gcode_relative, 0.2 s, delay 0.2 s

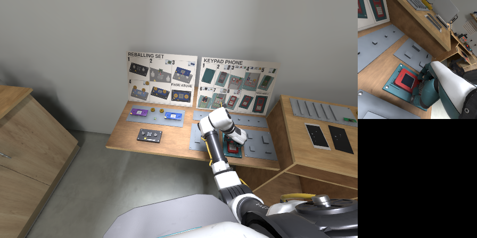R 392 -366 27, 0 0 -100, -35 -94 0, 13, tips 17 26 107, 17 66 108, 6 43 74, -10 40 66, -21 39 60. Base. Camera 66 -19 701, 61 -12 -78, -20 -98 0

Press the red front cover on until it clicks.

G91 G1 X0.0 Y0.7 Z-2.2 A0.0 B0.0 C0.0 S10.0
M100 (thumb) 0.1 0.7 -1.2
M100 (index) -0.5 0.4 -0.4
M100 (middle) 0.0 -0.1 -0.3
M100 (ring) -0.7 0.0 0.5
M100 (little) -0.3 -0.8 0.5
